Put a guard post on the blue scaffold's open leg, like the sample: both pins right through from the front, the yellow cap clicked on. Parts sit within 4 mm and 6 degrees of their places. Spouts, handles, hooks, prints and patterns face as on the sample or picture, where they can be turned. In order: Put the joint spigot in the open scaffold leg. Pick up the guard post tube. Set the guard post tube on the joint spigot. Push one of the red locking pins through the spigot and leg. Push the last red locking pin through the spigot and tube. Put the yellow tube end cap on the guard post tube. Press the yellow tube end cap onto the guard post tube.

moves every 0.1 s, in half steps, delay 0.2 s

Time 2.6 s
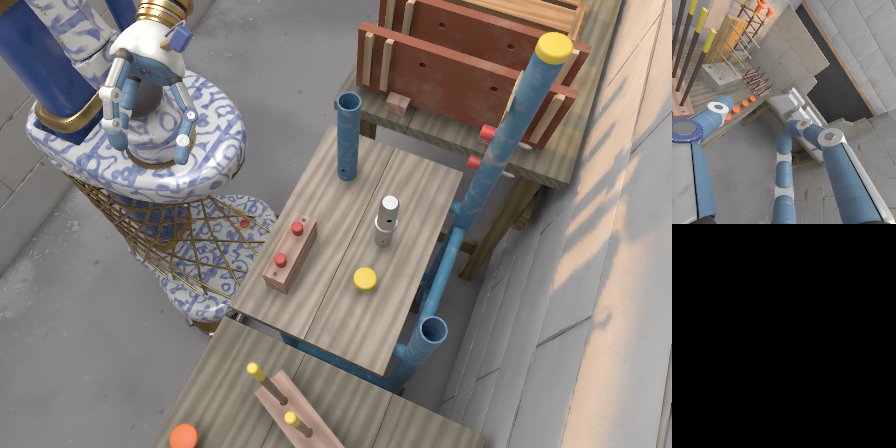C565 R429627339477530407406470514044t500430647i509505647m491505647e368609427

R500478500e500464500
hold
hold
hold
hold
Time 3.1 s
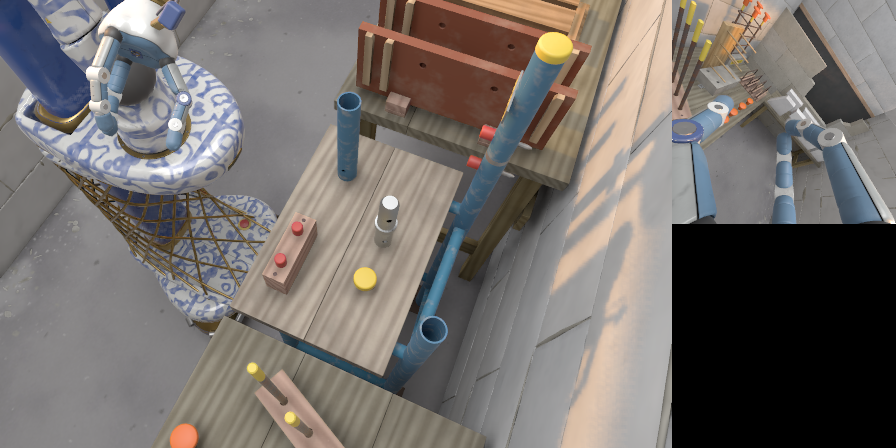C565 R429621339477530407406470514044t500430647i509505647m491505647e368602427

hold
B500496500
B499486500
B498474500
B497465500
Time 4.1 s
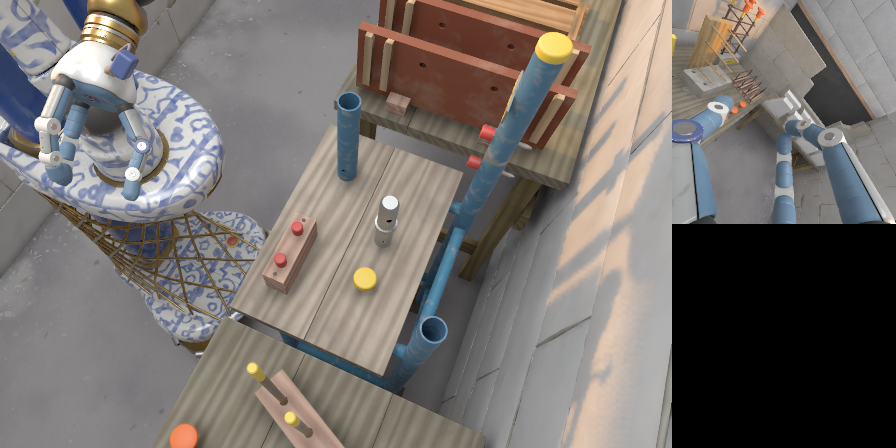C565 R417621318477530407406470514044t500430647i509505647m491505647e357602406

hold
hold
R503498505
hold
hold
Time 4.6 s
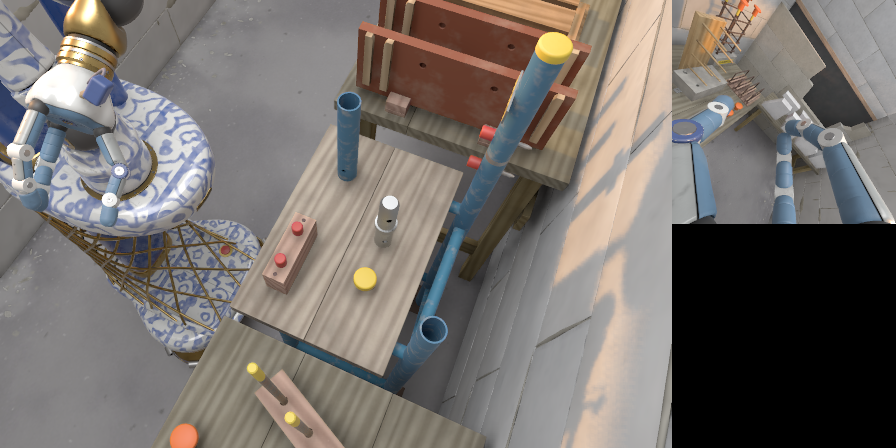C565 R415620314477529407406470514044t500430647i509505647m491505647e354602402

hold
hold
hold
R522498490499494502500
R548494481497486500500
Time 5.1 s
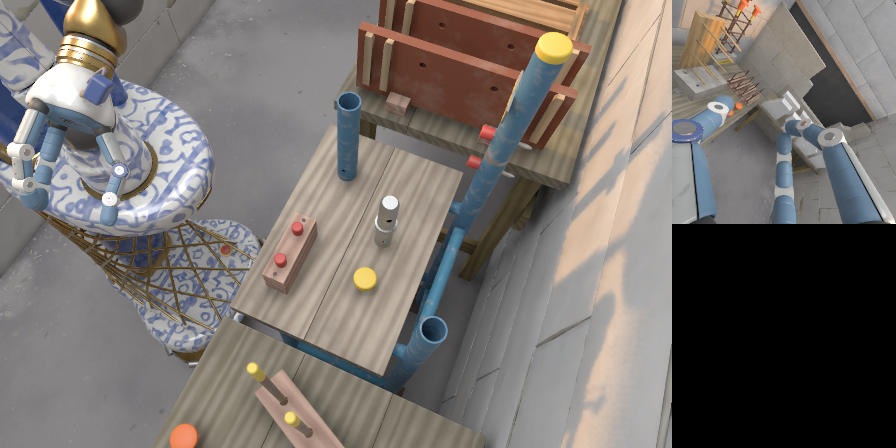C565 R414620314477530407406470514044t500430647i509505647m491505647e354602402

R573492471496480502500
R585490466496476502500
R597490465493472502500
R600494467493470502500
R600496470495470503500
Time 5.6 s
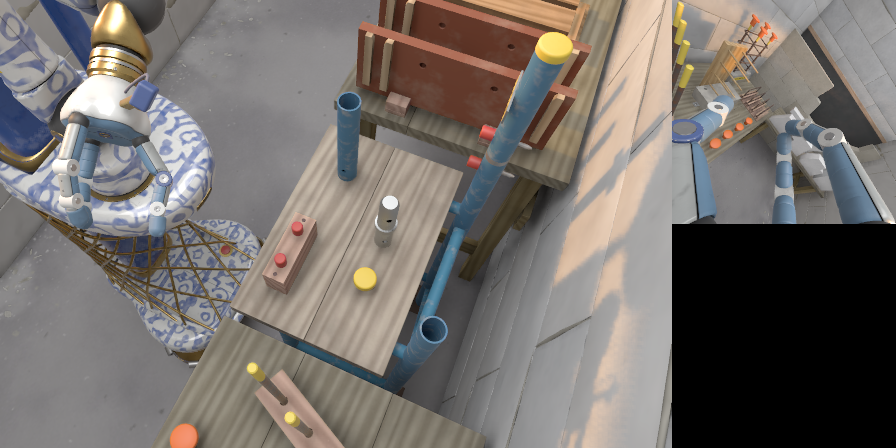C565 R435618306494526404405469498044t500430647i509505647m491505647e364599396

R601496472495468503500
R603498473495466503500
R602500477496466505500
R604504481495466506500
R604508484495466506500
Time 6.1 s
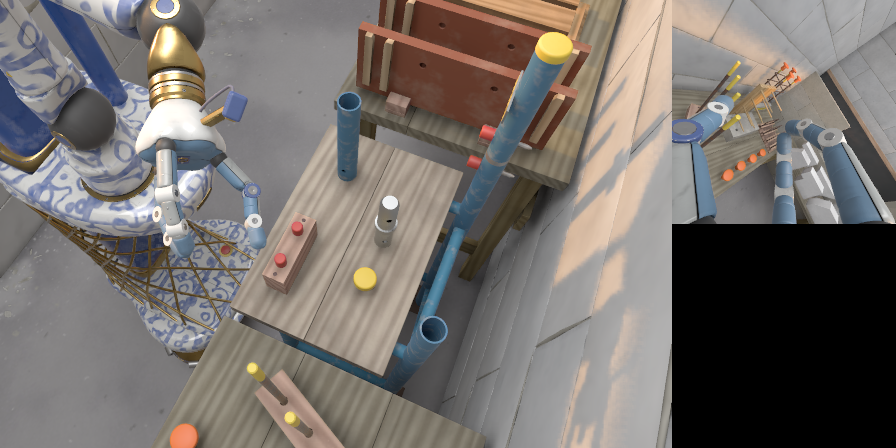C565 R463617298520522405410465473044t500430647i509505647m491505647e376596389

R604512487496466505500
R603514491496464505500
R602518496496462507500
R602522498498462509500
R601528503498462509500
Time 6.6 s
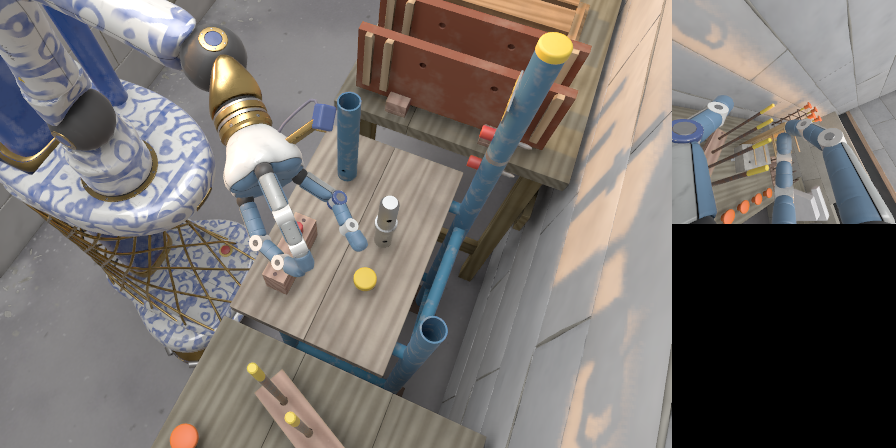C565 R492621295547521414425459449044t500430647i509505647m491505647e390597382

R598534509498460509500
R595538513499458510500
R592544516498458511500
R584548520499458513500
R577550524501460511500
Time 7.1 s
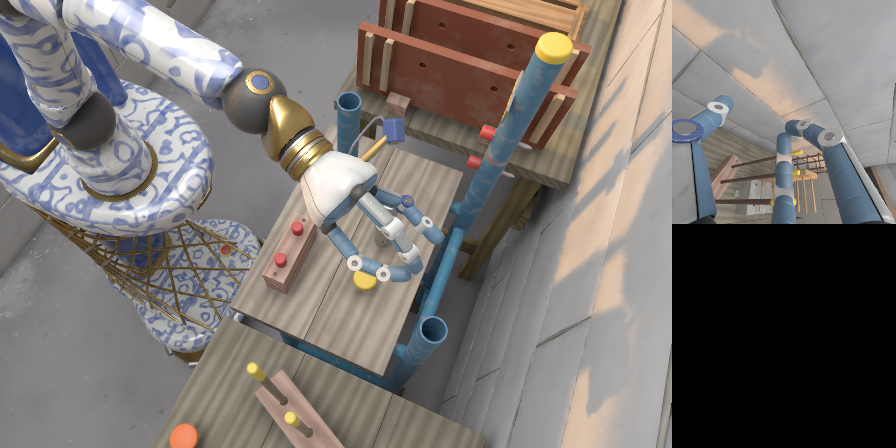C565 R520631298572525436452451427044t500430647i509505647m491505647e404600375

R570552529501460511500
R563558531502460513500
R553562533504460514500e545524481
R546564535505460515500e545526481
R538564538505460515500e538526475
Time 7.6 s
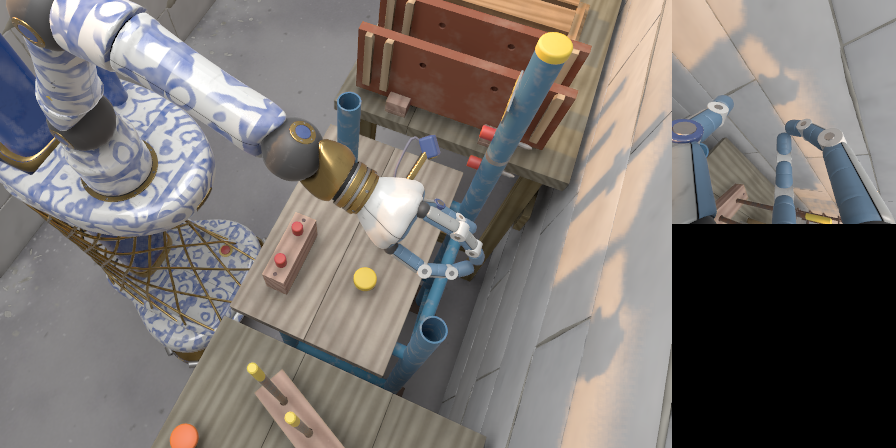C565 R538647307587536466487449415044t500430647i509505647m491505647e416606368

R528568535505462515500
R520568538507464514500
R513568540507464514500
R504568538507464517500
R497568537508464518500
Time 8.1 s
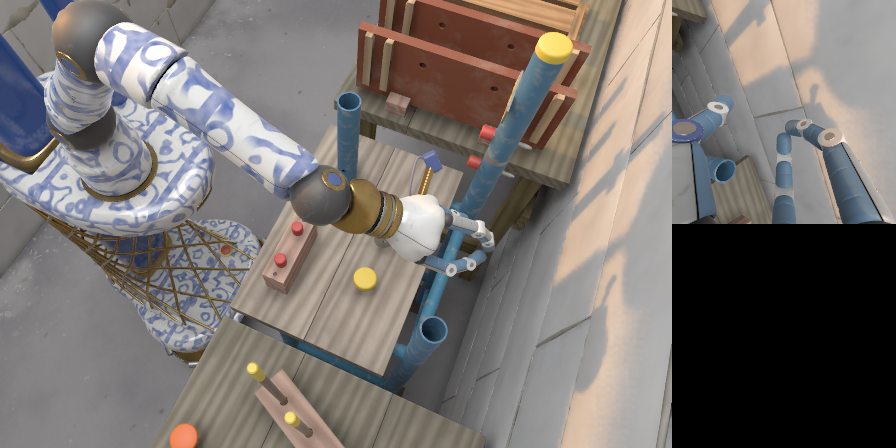C565 R546665319587549499525454415044t500430647i509505647m491505647e425613361

R490568539510466516500
R484566539510466516500
R479564537510466516500
R473564535511468518500
R467562535511468518500
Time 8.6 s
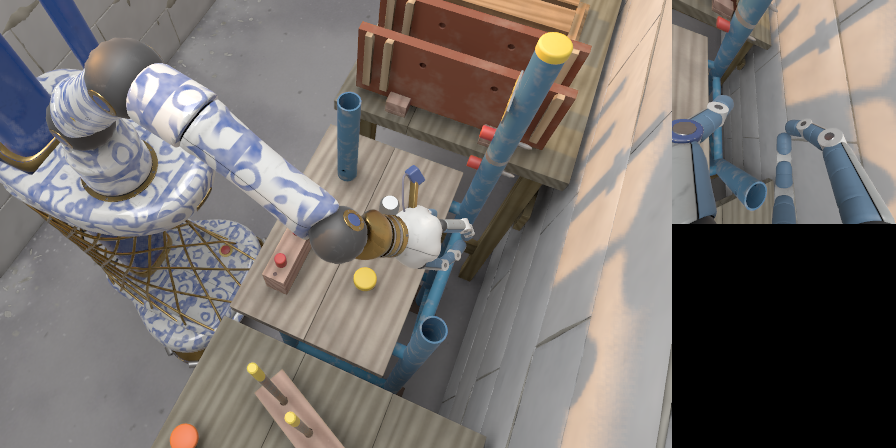C565 R543684330573561530558467425044t500430647i509505647m491505647e432622354

R461558535511468518500
R456556533513470519500
R453554530513470519500
R450548528513470519500
R452542525511474518500
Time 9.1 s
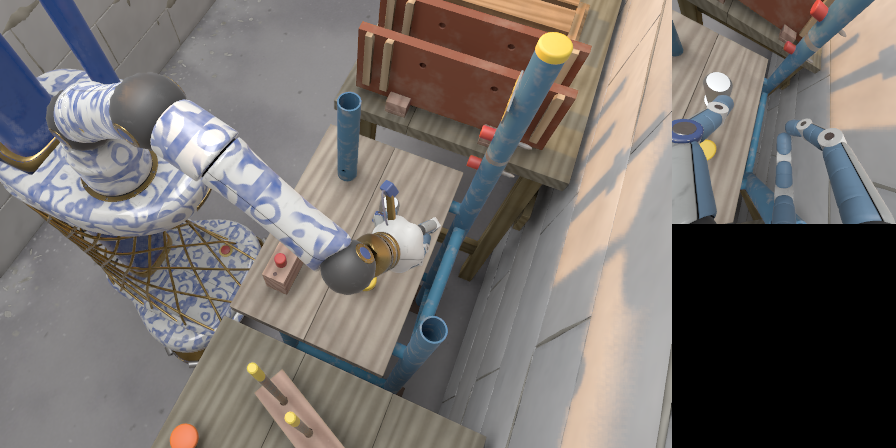C565 R531701340550567555581486443044t500430647i509505647m491505647e437630348

R459534520509480514500
R470524513508484509500
R483512507505492507500
hold
hold
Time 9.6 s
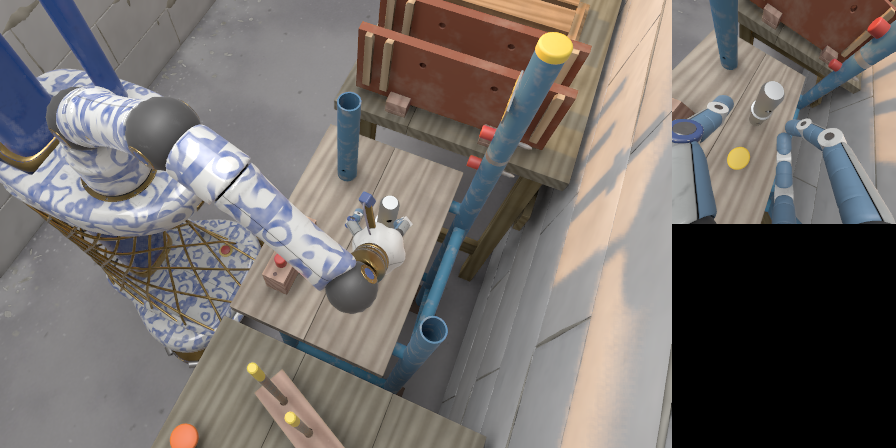C565 R521709345532567567590499457044t500430647i509505647m491505647e439635345

hold
hold
R507514517
R515532534
R520542547498500499500e521510518
R521546550e521510521
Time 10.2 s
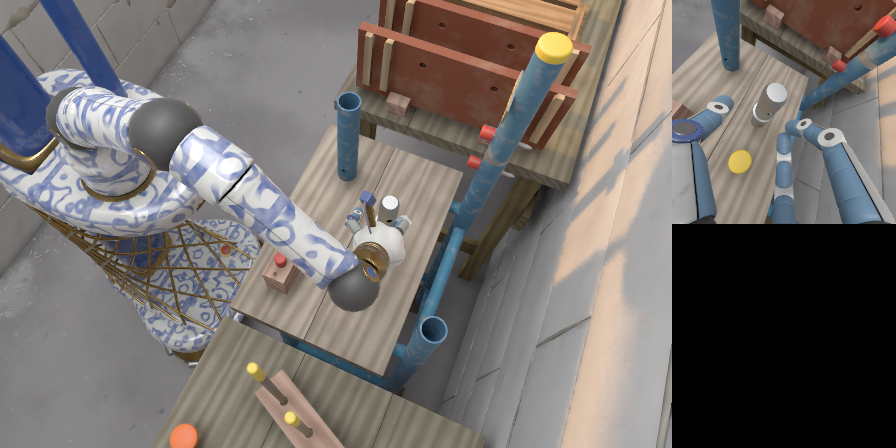C565 R523713349532567567590500457044t500430647i509505647m491505647e441636346

R516540543498500499500
R512528532
R506514518
hold
hold
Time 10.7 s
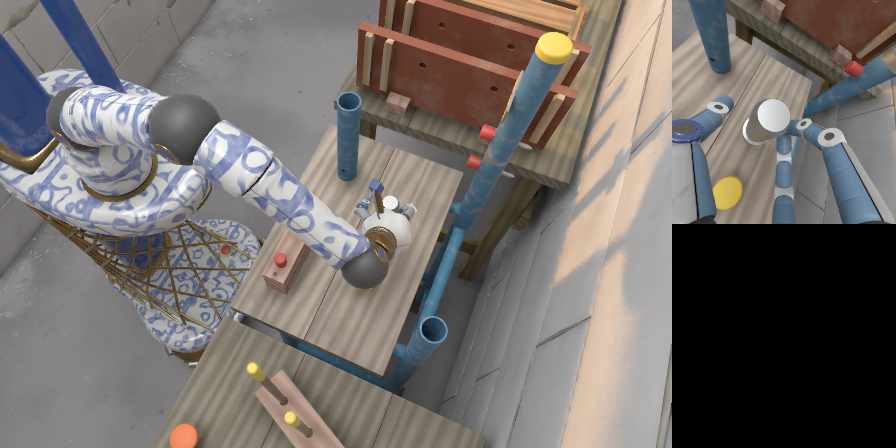C565 R527722359532567567590499457044t500430647i509505647m491505647e445639350

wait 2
Rt500514500
Rt500520500
Rt500519500
R500500500t500513500
Rt500511500
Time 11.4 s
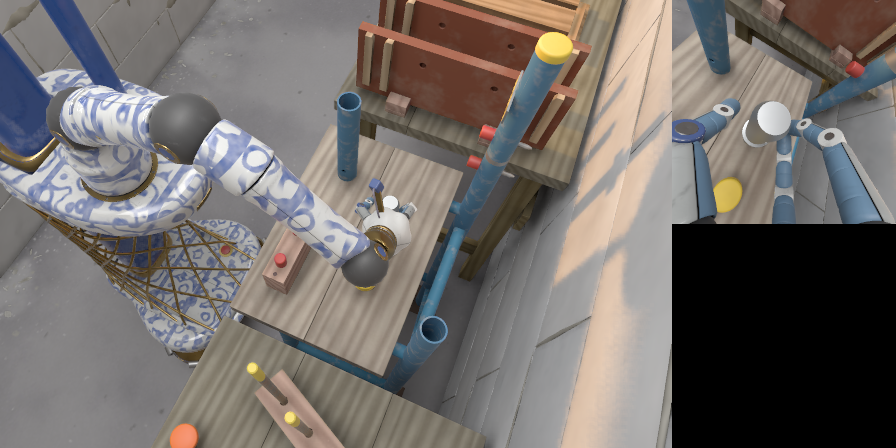C565 R526722359532567567590499457034t500445647i509505647m491505647e445639350

hold
Rt500507498i489493493m511493493
Rt500518495i476485482m524485482
Rt500529491i468480470m532480470
Rt500531490i469482471m530482471
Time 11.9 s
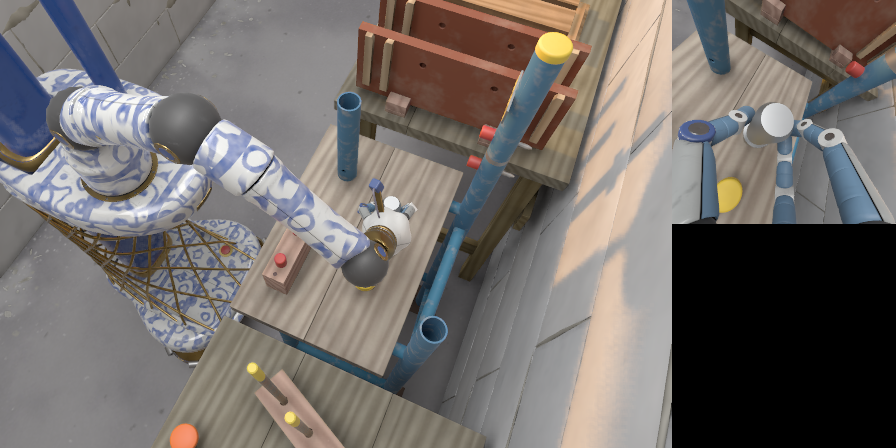C565 R526722359532567567590499457024t500454647i506504646m494505646e445639350

Rt500532490i468482471m531482471
hold
hold
Ri468482470
hold
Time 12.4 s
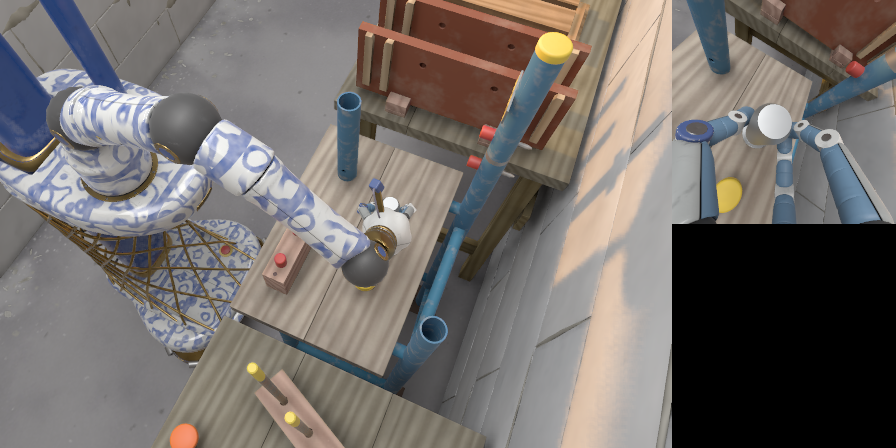C565 R527722359532567567590499457021t500455646i505503645m495504645e445639350

Rm531481471
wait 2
R498478499
R500456497500502500500
R502438489501512498500
R503432479501522498500
R505436467500530500500
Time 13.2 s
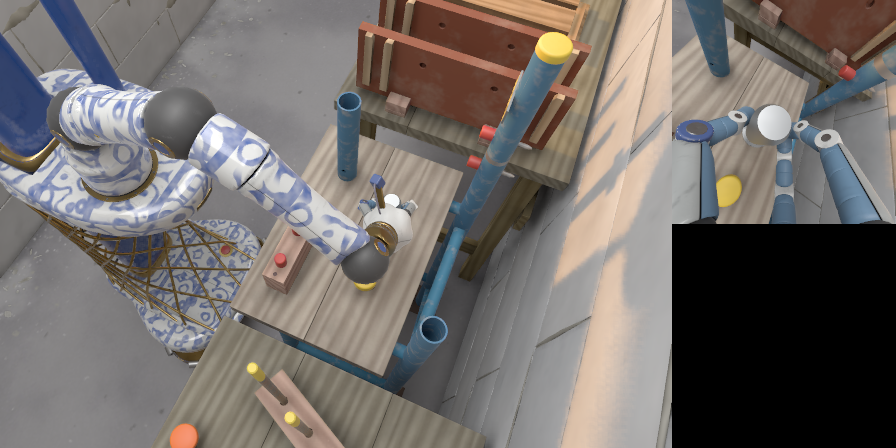C565 R527714358535567565589498454021t500455646i505503645m495503645e442634351

R506442463502534501500
R507446461502538501500
R509446463500538500500
R507446464500538500500
R509448463501538498500
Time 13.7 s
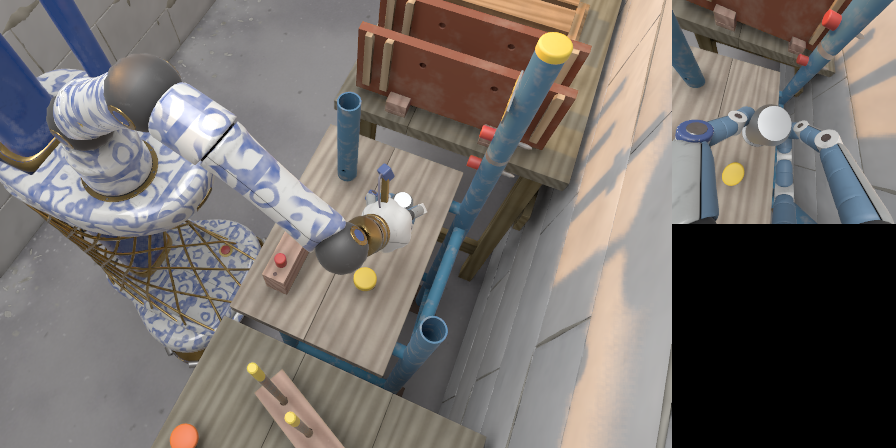C565 R530699347554567551569499428021t500455646i505503645m495503645e433622354

R509450463501538498500
R509450463500538500500
R509452465500538500500
R509456465500538500500
R509460465500538500500
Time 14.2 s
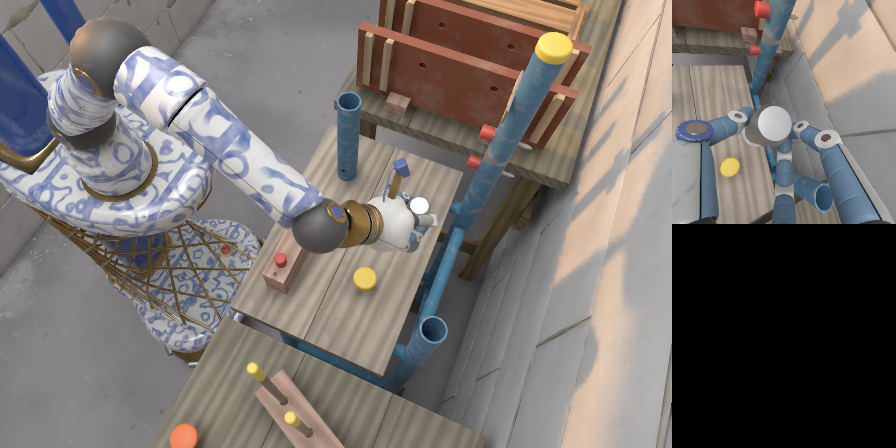C565 R533686337570566528539499408021t500455646i505503645m495504645e426614360

R509462465500536500500
R510464467501536498500
R510466467501538498500
R510470467500538500500
R512472468500538500500
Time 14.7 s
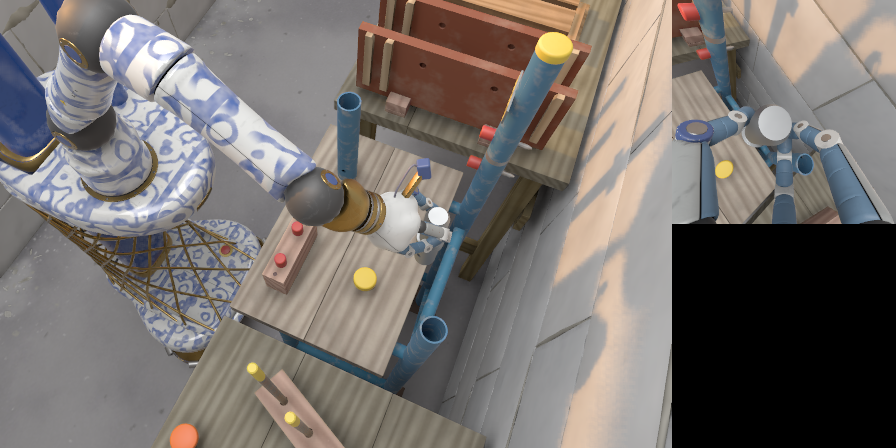C565 R536676326575566503504500400021t500455646i505503645m495504645e424611367

R512476468500538500500
R512480468500538500500
R512482468500540500500
R513482469498538499500
R513484469498538499500
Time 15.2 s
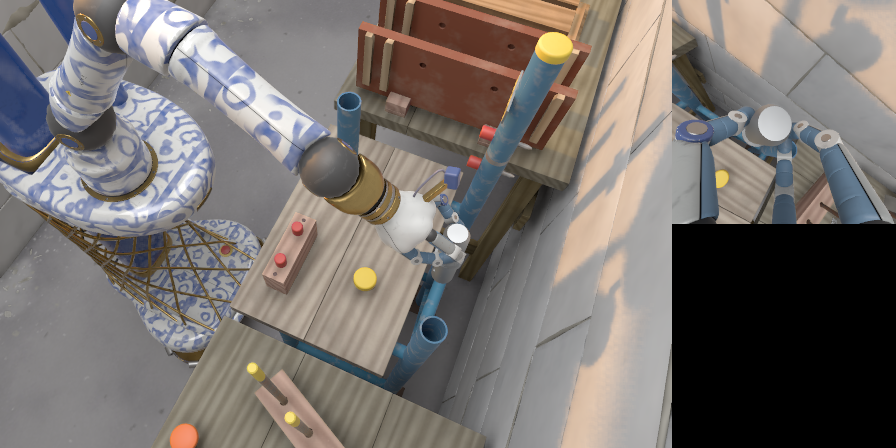C565 R539671316571566477468501405021t500455646i505503645m495504645e429612376

R512486468500538500500
R513484469500538500500
R512484471498538499500
R511486475498534499500
R508490478500528500500
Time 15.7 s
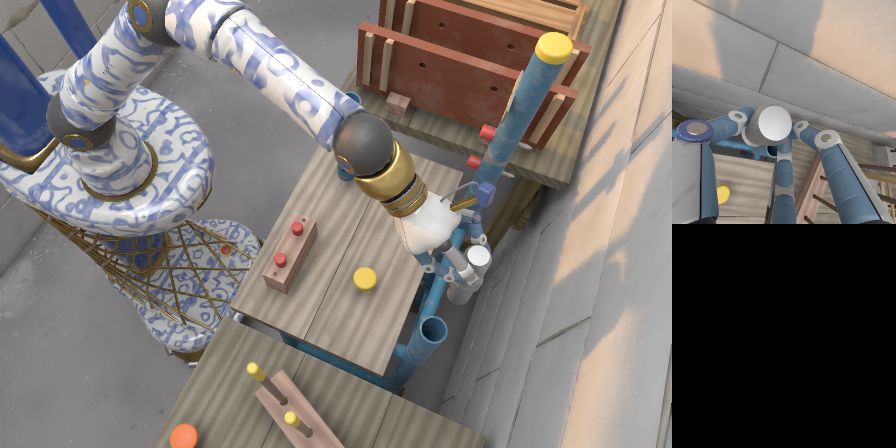C565 R543667307559566453437501422021t500455646i505503645m495504645e441621386

R506492484500520500500
R502492489498514499500
R500494494
hold
hold
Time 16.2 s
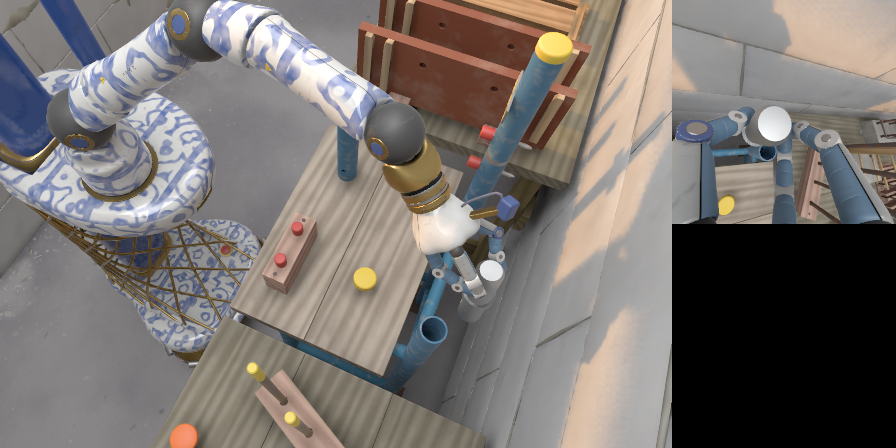C565 R545666303550566444425500434021t500455646i505503645m495504645e448629387

hold
hold
hold
hold
hold
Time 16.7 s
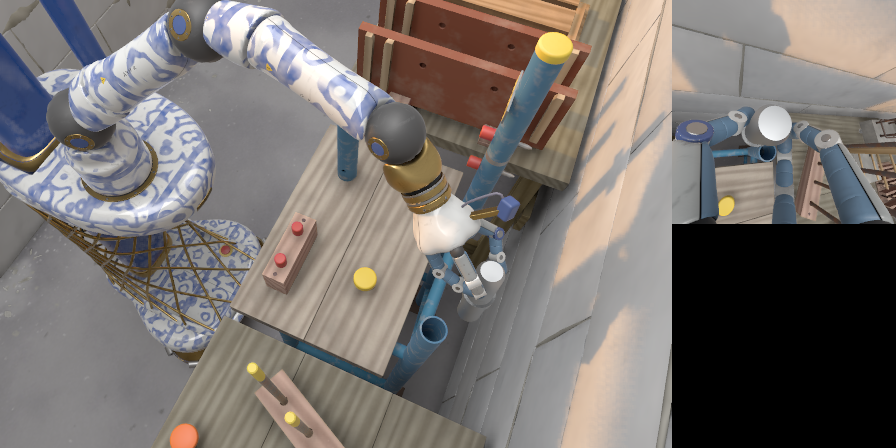C565 R544666303550566444425500434021t500455646i505503645m495504645e448629387

hold
hold
hold
hold
hold
R499496502503500500500
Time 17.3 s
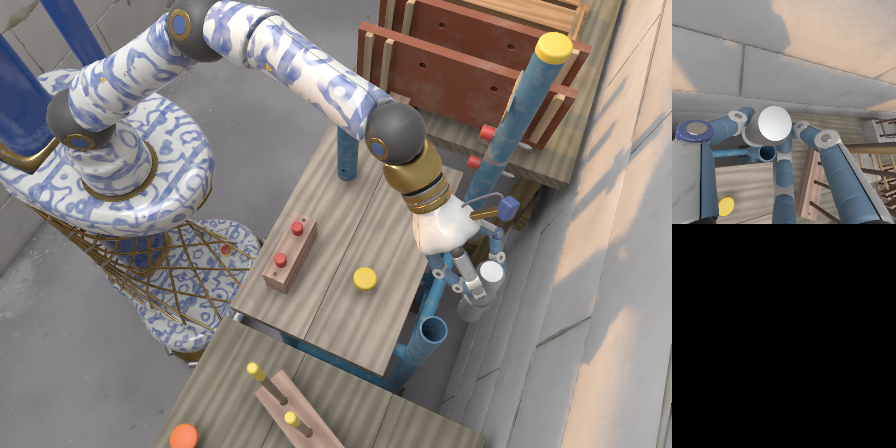C565 R544666303550566444425500434021t500455646i505503645m495504645e448629387

hold
R499494502502500501500
R499494502503500503500
R499496502504500501500
R497496500504500501500
R496496502503500503500
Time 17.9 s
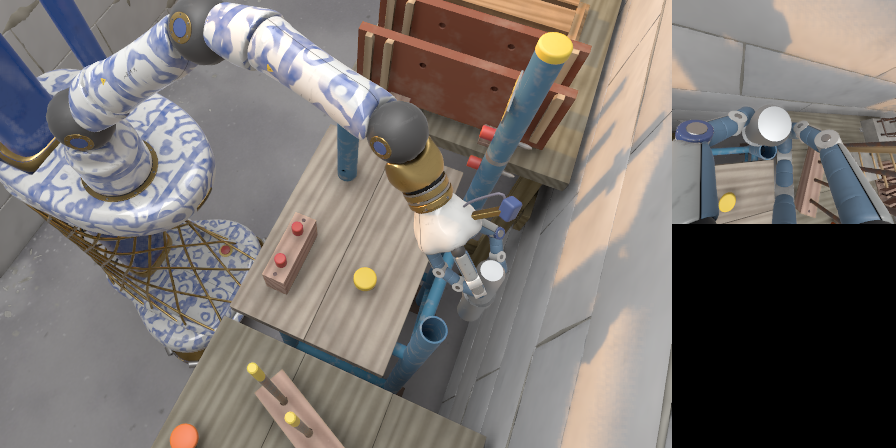C565 R544666303549568445425501434021t500455646i505503645m495504645e449630385

R499496502503500503500
R499496502
R499496502503500500500
hold
hold
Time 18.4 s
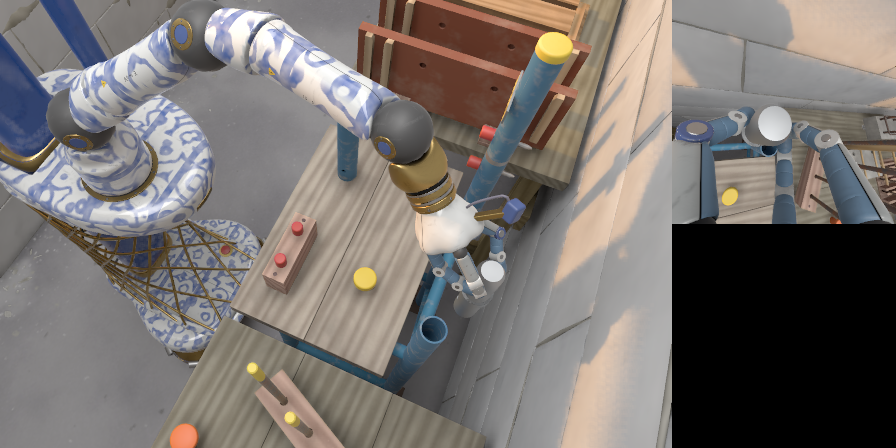C565 R544666303547570447425501434021t500455646i505503645m495504645e449630384

hold
hold
hold
hold
R488496495500500500500
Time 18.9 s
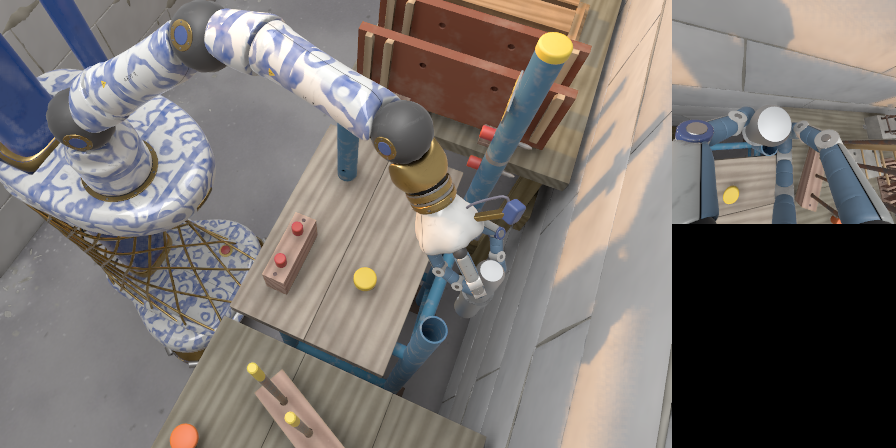C565 R544666303547571448425501434021t500455646i505503645m495504645e449630383

R478498489499500502500
R468500482499500502500
R462500480499498502500
R460502479499498502500e485482508
R466502481499500502500e489488506
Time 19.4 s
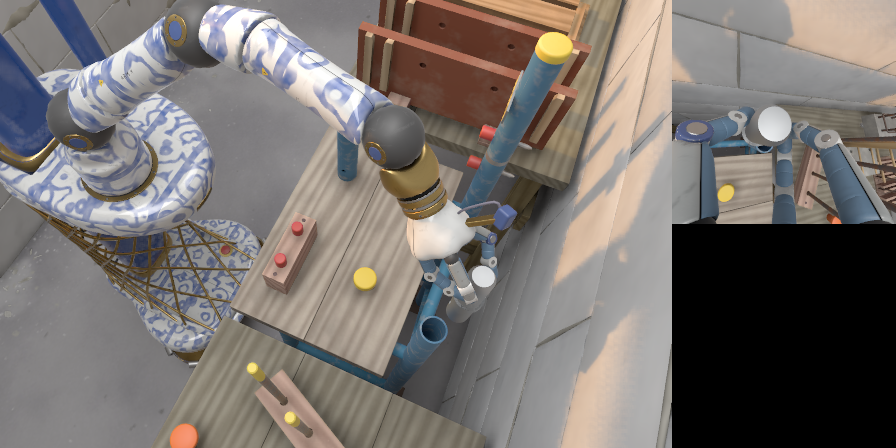C565 R539666300547571447425499433021t500455646i505503645m495503645e446626384

R476508487499500502500
R485514493499500502500
R491518498
R497520500
R499518502
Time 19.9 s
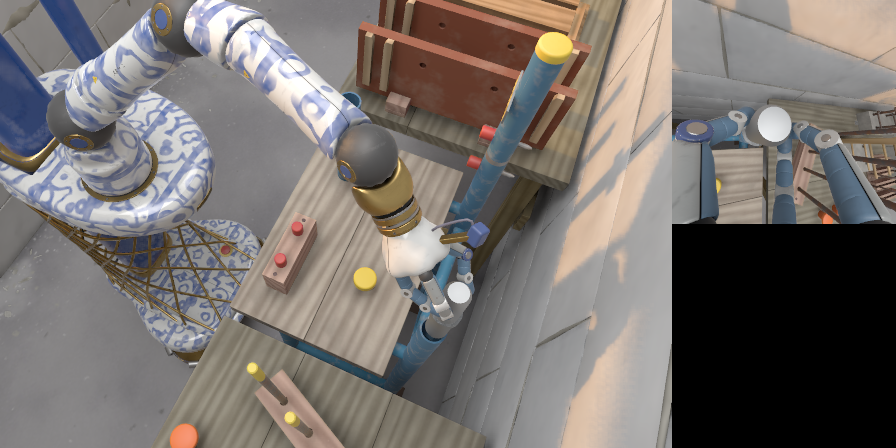C565 R533670296546571446426497433021t500455646i505503645m495503645e444625385

R499518502
hold
R499500502
hold
hold
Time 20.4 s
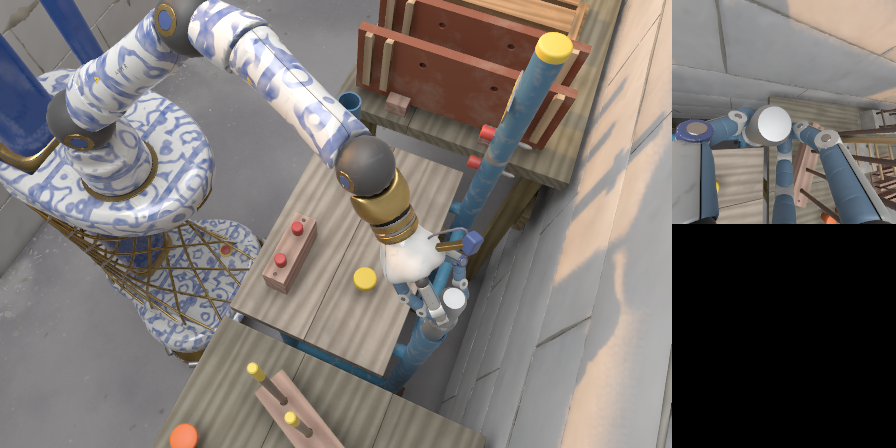C565 R533674296546571446426497433021t500455646i505503645m495503645e445625386

hold
hold
hold
R499494502
hold
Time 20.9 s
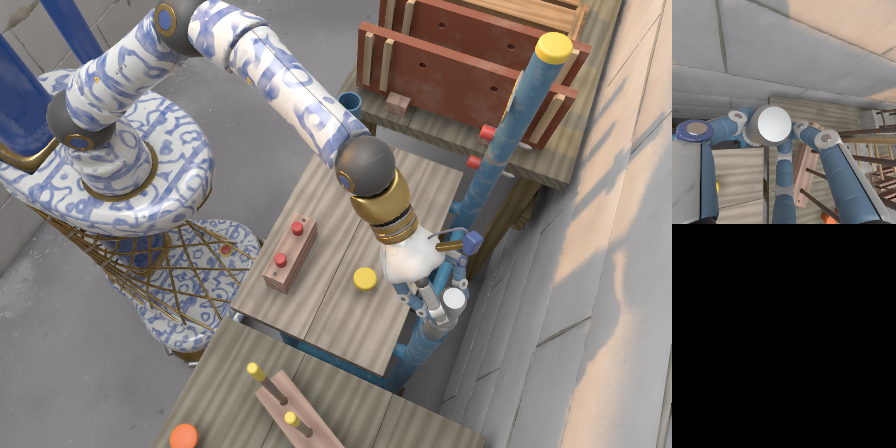C565 R533675296546571446426497433021t500455646i505503645m495503645e445625386

hold
hold
R499520502
R500546500
R500562500
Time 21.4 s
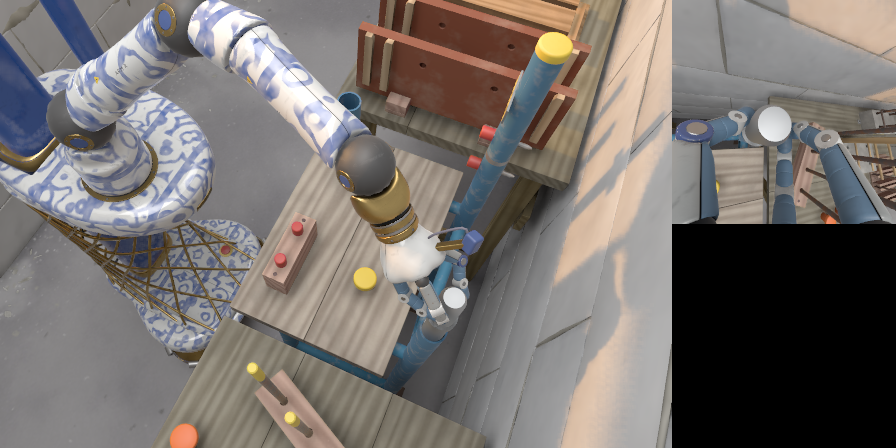C565 R533676296546571446426497433021t500455646i505503645m495503645e445626386

R499564502
R497554500
R497540500m531481470
R497522500
hold
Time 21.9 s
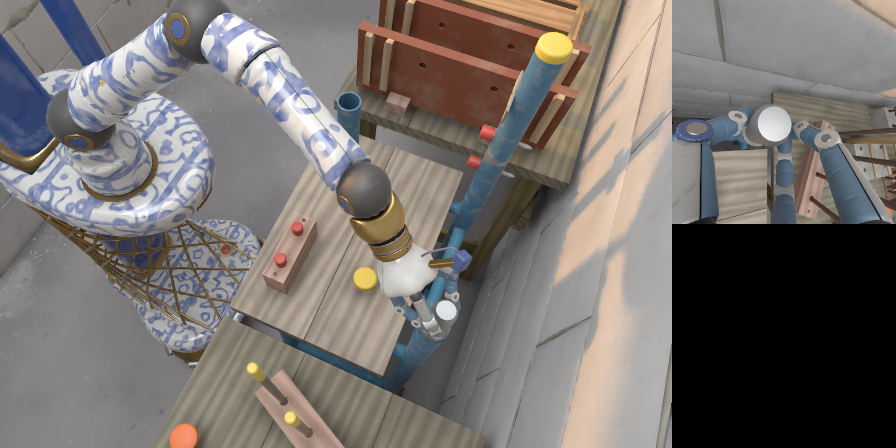C565 R533692296545571446426497433021t500455646i505503645m495504645e448629386

hold
hold
R500498500t500508499i484491489m516490489
Rt500482500i504502501m496501501
Rt500474497
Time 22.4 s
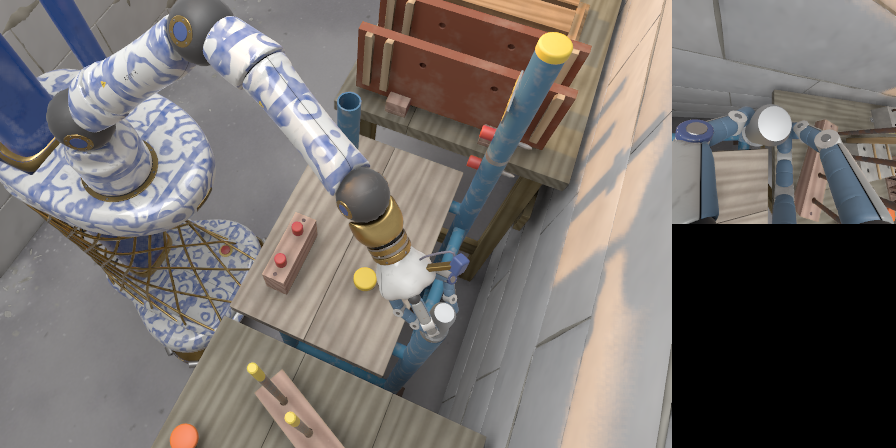C565 R533693296546571446426497433022t500455646i505503645m495503645e448629386

Rt500473496m497502501
Rt500486499
Rt500498502m499501501
Rt500502503
Rt500499502
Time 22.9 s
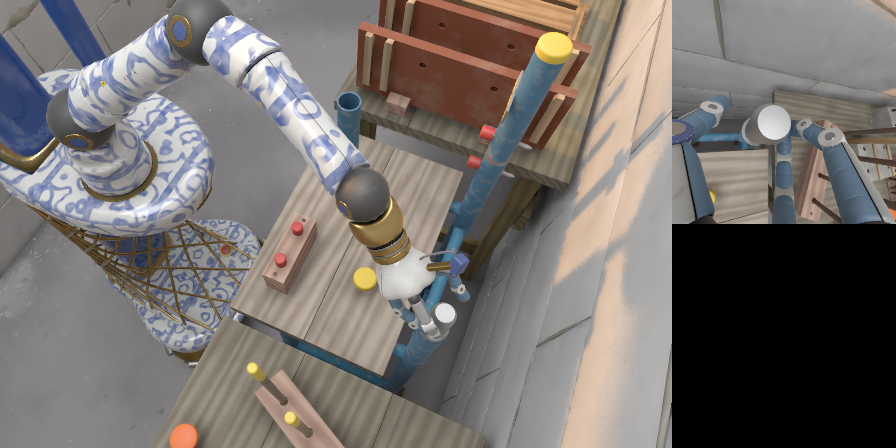C565 R533693296546571446426497433045t500427645i509505646m492505646e448629386

Rt500496501
Rt500495500
Rt500494500
hold
R497496503
R487482512
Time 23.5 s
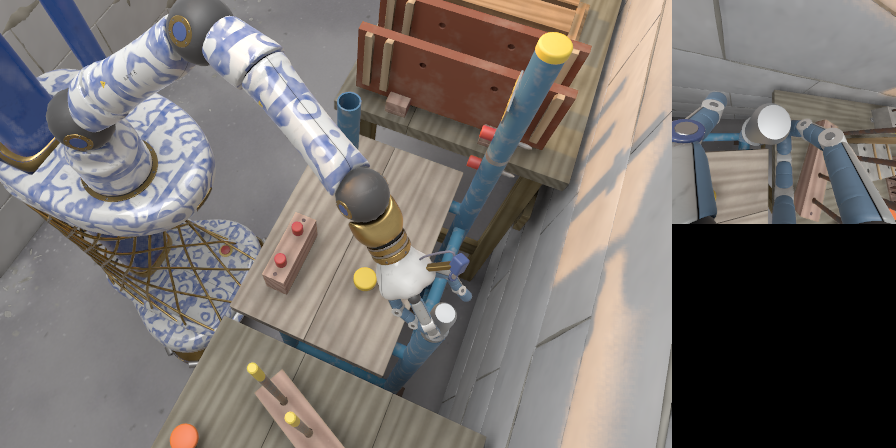C565 R533693296546571446426497433050t500421647i509505646m491505647e448629386

R472462523
R459444538500496500500
R454440544500490500500
R469464539501480498500
R489492528501468498500
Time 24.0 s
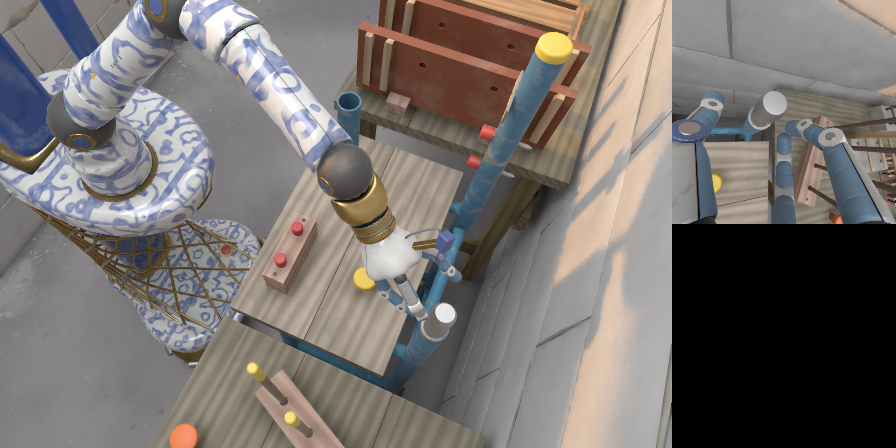C565 R525682304548570448428497430051t500420647i509505646m491505647e438618391

R501504520501464498500
R503506521503462497500
R503506524504462495500
R503504521503462497500
R503504524503462497500
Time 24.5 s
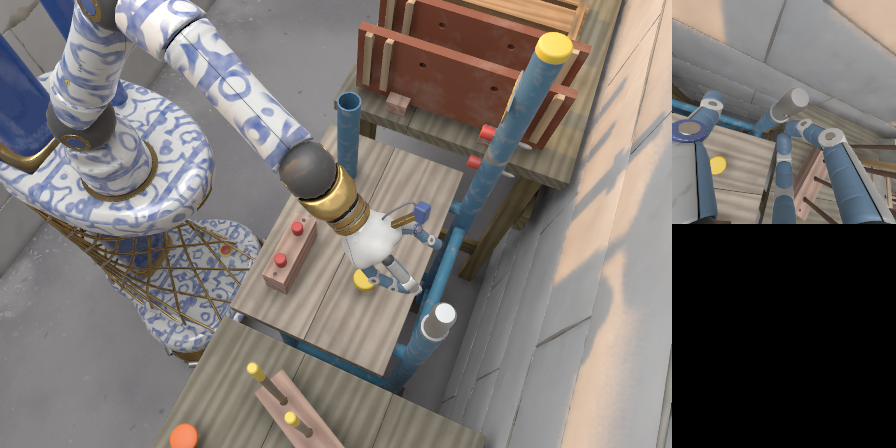C565 R524682311564569467454499411051t500420647i509505646m491505647e424609377

R502504528504460495500
R497506531502462494500
R494506537501462496500
R490504545503462497500
R488504550504460495500e488498487
